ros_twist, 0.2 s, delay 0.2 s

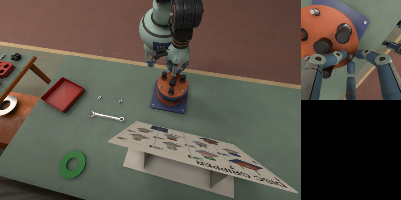R 408 19 123, 0 0 -100, -96 28 0, 20, tips 0 -18 147, 16 9 146, -15 9 147. Base. Camera 817 -82 614, -48 -1 -88, 1 100 -2

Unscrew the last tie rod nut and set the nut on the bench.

twist: {linear: {x: 0.000, y: 0.000, z: 0.000}, angular: {x: 0.00, y: 0.00, z: -1.98}}
gripper: {position: 0.019}
thumb: {thumb_x: 0.000, thumb_y: 0.000, thumb_z: 0.000}
index: {index_x: 0.000, index_y: 0.000, index_z: 0.000}
middle: {middle_x: 0.000, middle_y: 0.000, middle_z: 0.000}
cmd_vel: {linear: {x: 0.000, y: 0.000}, angular: {z: 0.00}}
